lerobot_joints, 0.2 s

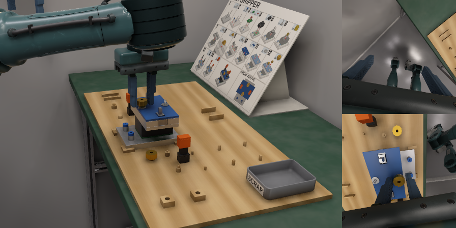R joints 111 61 -113 109 -82 82 166, 430 -288 108, 0 1 -100, -87 50 0, 30. L joints 116 35 -98 87 -69 98 -128, 489 169 255, 0 0 -100, 0 -100 0, 110. Torso joints 327. Base. Camera -305 -877 484, 75 52 -40, 57 -82 1
{"right_j1.pos": 110.9, "right_j2.pos": 60.7, "right_j3.pos": -113.3, "right_j4.pos": 109.4, "right_j5.pos": -81.9, "right_j6.pos": 81.8, "right_j7.pos": 166.2, "right_grip.pos": 27, "left_j1.pos": 115.6, "left_j2.pos": 34.8, "left_j3.pos": -98.2, "left_j4.pos": 86.6, "left_j5.pos": -69.5, "left_j6.pos": 97.9, "left_j7.pos": -128.3, "left_grip.pos": 100, "t1.pos": 327.2, "forward.pos": 0.0, "left.pos": 0.0, "turn_left.pos": 0.0}

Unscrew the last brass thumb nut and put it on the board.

{"right_j1.pos": 110.9, "right_j2.pos": 60.6, "right_j3.pos": -113.4, "right_j4.pos": 109.7, "right_j5.pos": -82.3, "right_j6.pos": 81.8, "right_j7.pos": 141.6, "right_grip.pos": 17, "left_j1.pos": 115.6, "left_j2.pos": 34.9, "left_j3.pos": -98.2, "left_j4.pos": 86.6, "left_j5.pos": -69.5, "left_j6.pos": 97.8, "left_j7.pos": -128.2, "left_grip.pos": 100, "t1.pos": 327.8, "forward.pos": -0.1, "left.pos": 0.0, "turn_left.pos": 0.0}
